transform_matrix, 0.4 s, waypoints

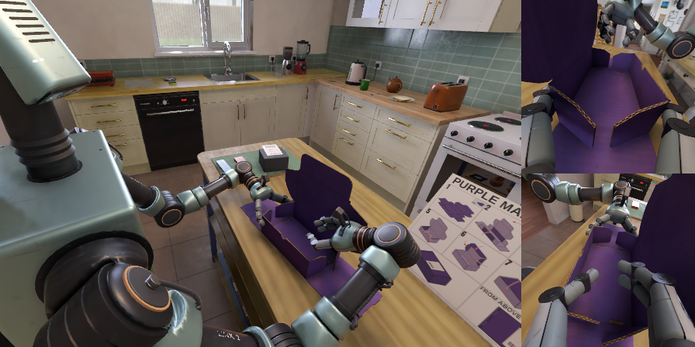R 556 -114 965, -1 85 -52, 96 15 22, 26, tips 0 -22 146, 12 21 147, -12 21 147. L 565 56 900, 2 -97 -25, -100 -4 7, 126, tips 0 79 143, 12 -80 145, -12 -80 143. Base. Camera 114 -441 1473, 50 69 -52, 82 -58 3
right matrix: -0.266 0.964 -0.014 0.556 0.502 0.151 0.851 -0.114 0.823 0.220 -0.525 0.965; gripper: 0.026; thumb: 0.000 -0.022 0.146; index: 0.012 0.021 0.147; middle: -0.012 0.021 0.147
left matrix: 0.073 -0.997 0.019 0.565 -0.251 -0.037 -0.967 0.056 0.965 0.065 -0.253 0.900; gripper: 0.126; thumb: 0.000 0.079 0.143; index: 0.012 -0.080 0.145; middle: -0.012 -0.080 0.143
base: 0.000 0.000 0.000

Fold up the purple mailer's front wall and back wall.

right matrix: -0.025 1.000 0.007 0.546 0.417 0.004 0.909 -0.175 0.909 0.026 -0.417 0.964; gripper: 0.042; thumb: 0.000 -0.030 0.146; index: 0.012 0.029 0.147; middle: -0.012 0.029 0.147
left matrix: 0.072 -0.997 0.020 0.565 -0.253 -0.038 -0.967 0.055 0.965 0.065 -0.255 0.898; thumb: 0.000 0.065 0.148; index: 0.012 -0.068 0.150; middle: -0.012 -0.071 0.146
